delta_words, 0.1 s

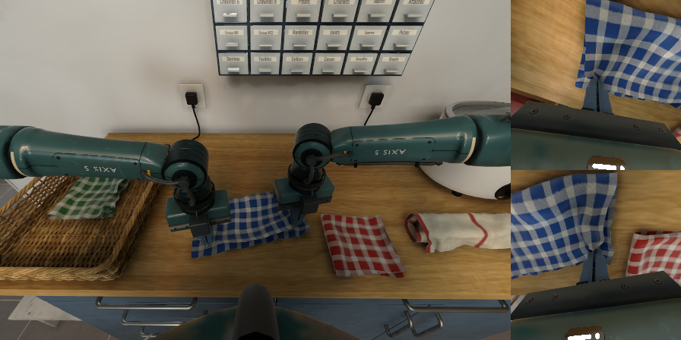R 96 422 299, 0 100 0, 98 0 20, 2. L -106 424 252, -1 100 0, 98 1 21, 2. Base. Head 0 42. Camera 1359, 0 67 74, 100 0 0

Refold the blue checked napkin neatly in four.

R right 1 down 7 near 8 cw 1 close 2 L right 3 down 7 near 8 cw 1 close 2 B500500500
